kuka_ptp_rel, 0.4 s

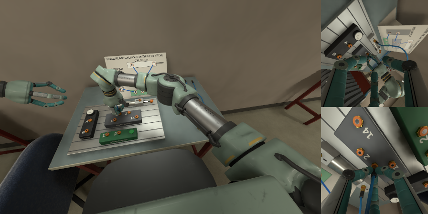R joints 85 -14 -88 55 -133 103 106, 541 161 92, 9 5 -99, -35 94 1, 7, tips 0 -12 145, 9 5 145, -11 6 146. L joints 104 71 -106 80 -61 75 -29, 546 380 232, 33 -69 -65, 92 8 38, 44, tips 0 30 147, 26 -15 147, -26 -15 147. Torso joints 321. Base. Head -10 48. Camera 103 -10 574, 66 -12 -75, -17 -98 0

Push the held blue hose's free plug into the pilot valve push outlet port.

R: PTP_REL {A1 -1.01, A2 -0.23, A3 -0.30, A4 -0.74, A5 -0.26, A6 -0.91, A7 0.00}
R: GRIP(0.0)
L: PTP_REL {A1 -0.14, A2 -0.21, A3 -0.01, A4 -0.39, A5 0.11, A6 0.12, A7 -0.23}
